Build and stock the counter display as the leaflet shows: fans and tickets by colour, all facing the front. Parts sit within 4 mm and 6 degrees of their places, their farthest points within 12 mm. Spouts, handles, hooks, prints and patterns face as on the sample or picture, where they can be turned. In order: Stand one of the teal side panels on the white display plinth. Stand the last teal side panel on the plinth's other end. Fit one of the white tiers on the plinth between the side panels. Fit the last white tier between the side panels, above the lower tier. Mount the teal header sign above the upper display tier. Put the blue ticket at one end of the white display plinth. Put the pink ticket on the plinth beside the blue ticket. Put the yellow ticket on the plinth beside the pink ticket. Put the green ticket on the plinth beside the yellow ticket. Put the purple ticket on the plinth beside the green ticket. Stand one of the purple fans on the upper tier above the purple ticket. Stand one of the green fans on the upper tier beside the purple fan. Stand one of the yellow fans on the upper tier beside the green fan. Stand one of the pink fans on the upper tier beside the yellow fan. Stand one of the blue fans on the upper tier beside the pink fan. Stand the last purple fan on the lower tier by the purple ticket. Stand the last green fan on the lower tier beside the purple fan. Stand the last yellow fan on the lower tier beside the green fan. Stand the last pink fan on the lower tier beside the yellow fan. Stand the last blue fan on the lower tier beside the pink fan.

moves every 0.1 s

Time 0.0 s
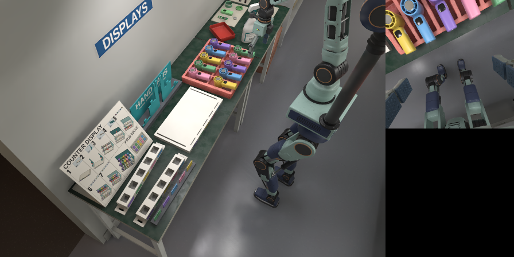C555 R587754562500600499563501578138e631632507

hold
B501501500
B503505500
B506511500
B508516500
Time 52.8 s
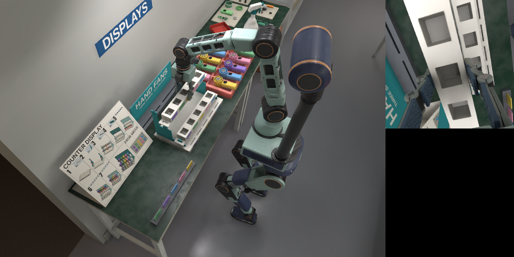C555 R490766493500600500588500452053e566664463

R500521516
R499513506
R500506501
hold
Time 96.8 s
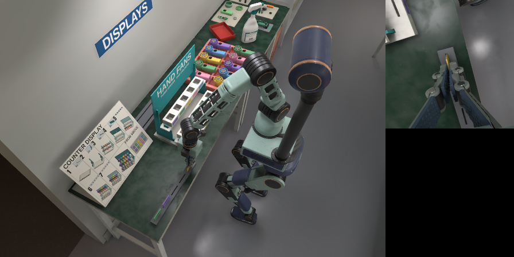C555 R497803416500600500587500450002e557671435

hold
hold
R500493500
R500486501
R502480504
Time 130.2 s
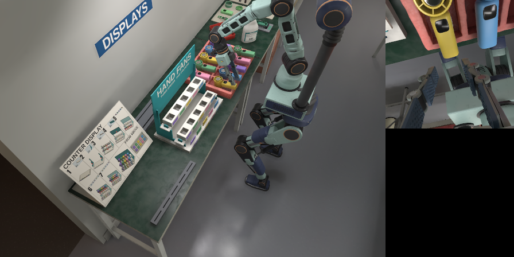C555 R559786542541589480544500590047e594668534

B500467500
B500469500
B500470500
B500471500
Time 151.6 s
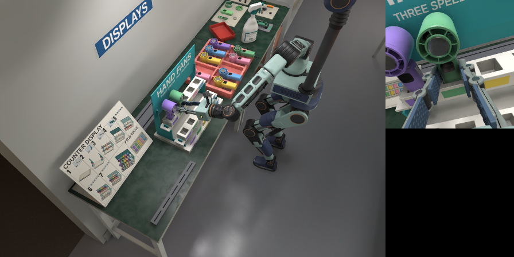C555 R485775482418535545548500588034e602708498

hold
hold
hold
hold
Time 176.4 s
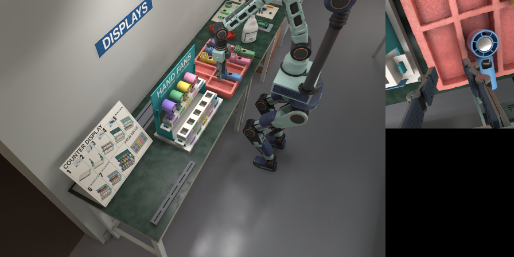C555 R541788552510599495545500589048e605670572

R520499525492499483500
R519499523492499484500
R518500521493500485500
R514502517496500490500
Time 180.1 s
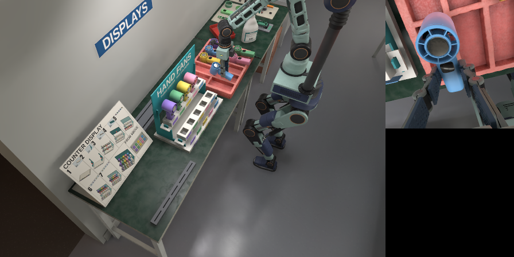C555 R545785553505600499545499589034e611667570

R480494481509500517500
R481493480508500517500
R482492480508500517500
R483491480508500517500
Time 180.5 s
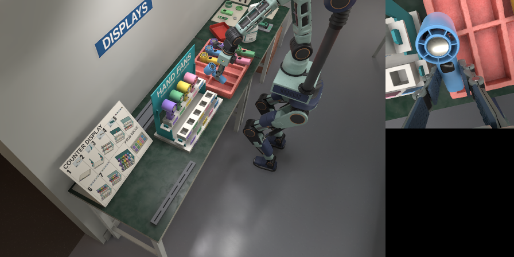C555 R537783546483598510545498589034e617665563

R484490480508500517500
R484488479508501517500
R486487479508501517500
R486486480509500517500
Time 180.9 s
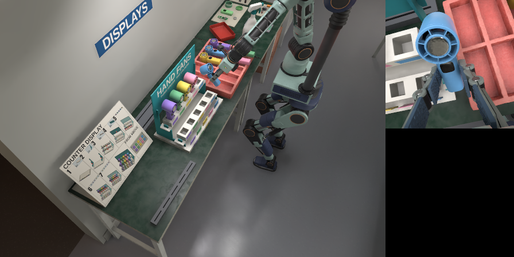C555 R531779537460589522546499589034e620664557

R487485481509500516500
R488484482508501516500
R488481482508500517500
R488480484508500517500
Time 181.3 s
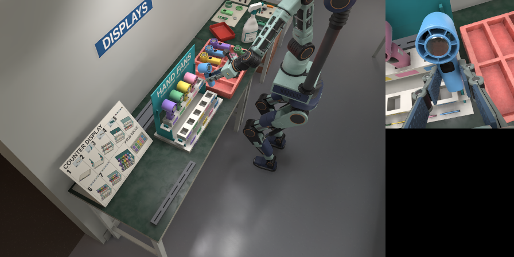C555 R525770528438570534547499588034e619666551

R487479487508500517500
R485478491508500517500
R483480495508500517500
R481488501508501516500
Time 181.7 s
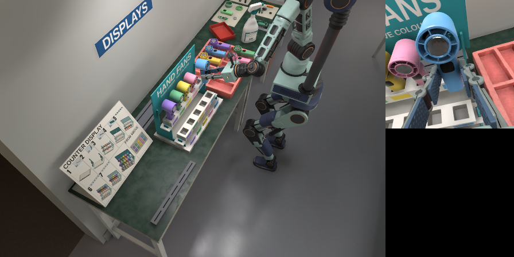C555 R518762525423548542547500588034e615668544

R480497506508501515500
R483504507505500510500
R489506505503499505500
R495504504
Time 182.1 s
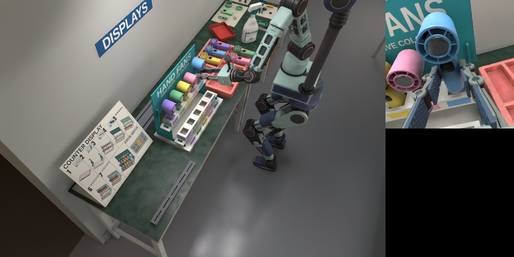C555 R511763527417535545547500588034e608673539

hold
hold
hold
R498503500
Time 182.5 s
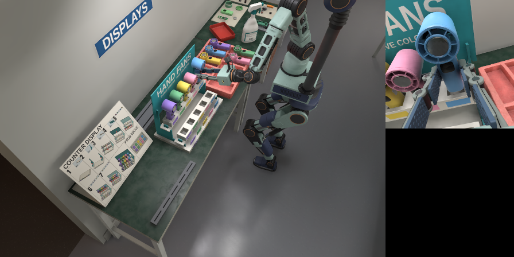C555 R511764528417535544547500588034e608673539

R496507500
R496510500
R498512500
R499516500
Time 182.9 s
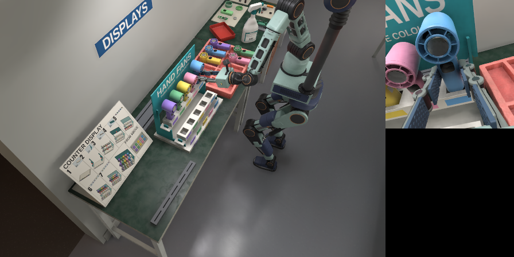C555 R510769528417535545547500588034e605675537

R500518499
R501516499
R501511500
R500506500499500500500
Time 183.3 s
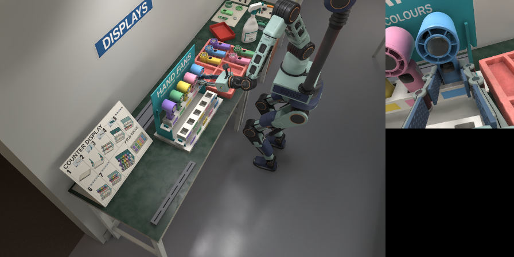C555 R510775527417534545547500588034e601678534

hold
hold
R500500500500500500511
hold
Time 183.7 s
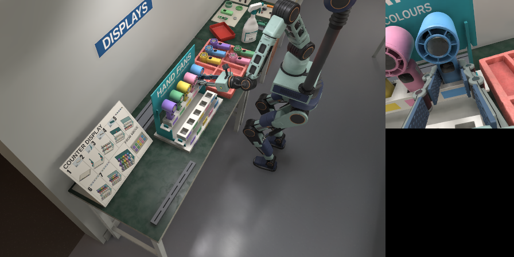C555 R510775527417535545548500588034e600678534

hold
hold
hold
hold
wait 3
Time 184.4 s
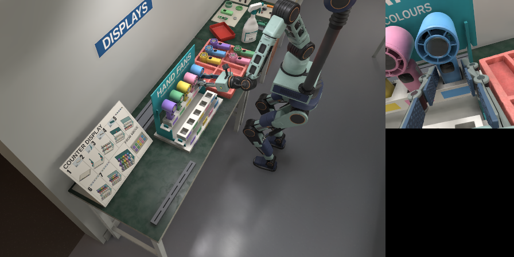C555 R510775527417535545548500588045e600678534

R506498497
R512495493
R519492489
R525490488
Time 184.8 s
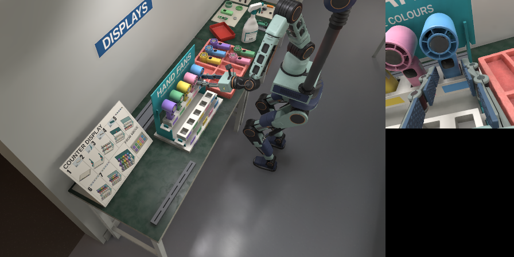C555 R514773525417535544547500588045e603677534

R530490487499500497500
R530492491497500495500
R523501506495500492500
R513509522495500489500
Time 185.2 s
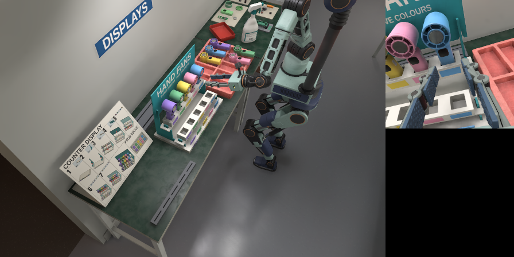C555 R526770523420542542547500588045e612671538

R504514536493500486500
R500516543492500483500
R499515546492500483500
R498515547492500483500
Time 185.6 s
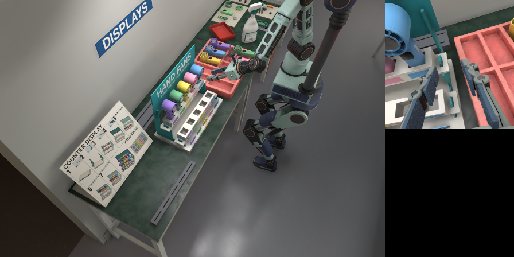C555 R527777540432563537547499588045e619666551

R498513547491500483500
R499512547491500483500
R500511547492500483500
R500510546492499483500
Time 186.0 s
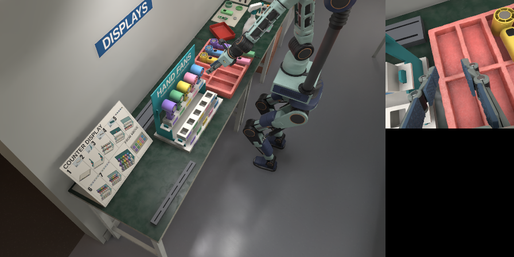C555 R527782560451583527547499588045e622664560

R501509547492499483500
R502509547492500483500
R504508545492499483500
R506508547491499483500
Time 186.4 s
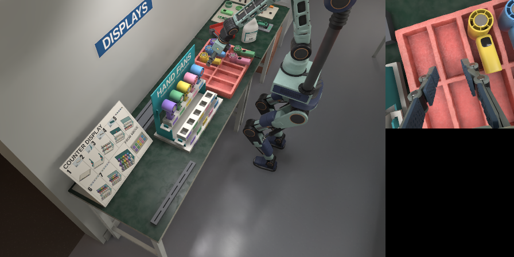C555 R527786580473595516546499589045e616666570

R507506547491499483500
R508505547491499483500e476516536
R508504546492499484500
R510504547492500484500
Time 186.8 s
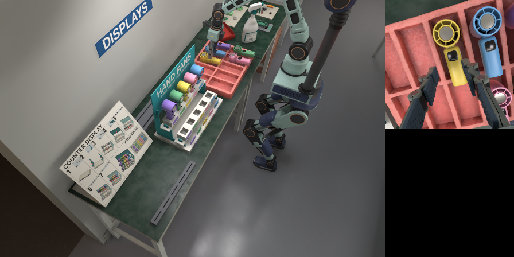C555 R530788600497600501545500589045e606672585

R511503546492500483500
R512502546492500483500
R513501546493500483500
R515500545493500484500
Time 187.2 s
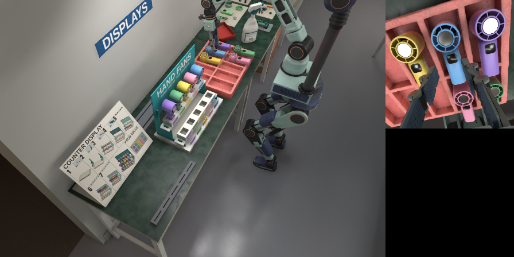C555 R535788620522597489545500589045e594685599

R516500541493500485500
R517501538494500487500
R513502527497499492500
R509503517
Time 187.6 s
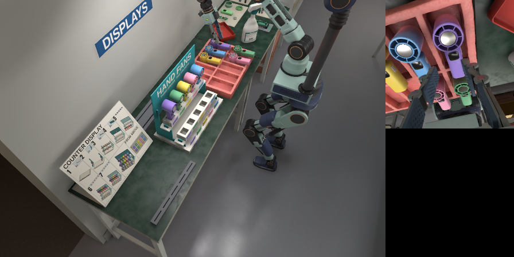C555 R541788635538590480545501590045e587699610

R504501507501500499500
hold
R500500500
hold
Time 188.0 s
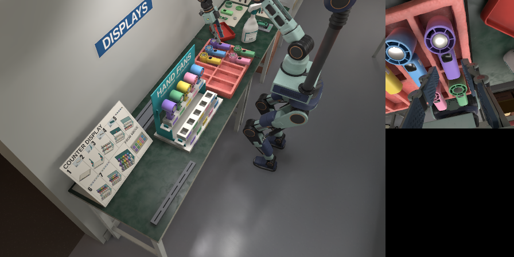C555 R542789638540590480544500590045e587699611

R500501499
R501505498
R504511497
R507519496
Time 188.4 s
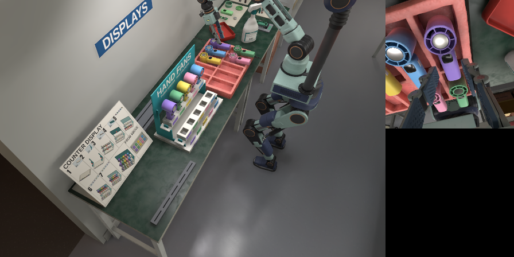C555 R543791637540590481544500590045e587699611

R510524495
R509521495
R506514497
R503506499
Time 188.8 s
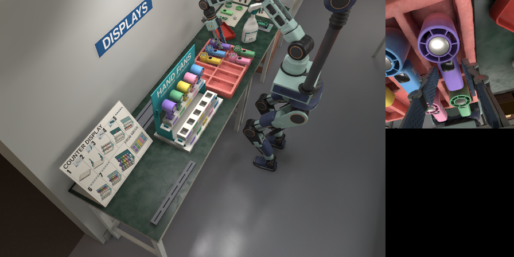C555 R546799635540590481544500590045e588699611

hold
R500500500
R500500500500500500479
hold
